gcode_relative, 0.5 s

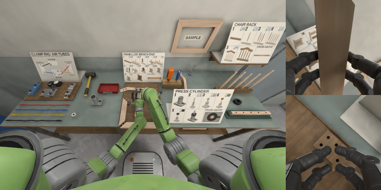R 496 -109 110, 29 -29 -91, -71 -70 0, 4, tips 19 -10 146, 18 10 147, -18 11 147, -18 -11 147. L 591 49 166, 98 13 15, -6 -53 84, 37, tips 18 25 146, 18 -27 146, -18 -28 146, -18 25 145. Base. Head 0 54. Camera 105 -1 779, 59 0 -81, 0 -100 0

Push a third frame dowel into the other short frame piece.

T1 G91 G1 X14.4 Y68.8 Z104.3 A-0.8 B-1.2 C-0.2 S4.2
T1 M100 (middle) 0.0 -1.0 -0.7
T1 M100 (ring) 0.0 1.0 -0.7
T2 G91 G1 X0.0 Y0.0 Z0.0 A0.0 B0.0 C0.0 S21.8
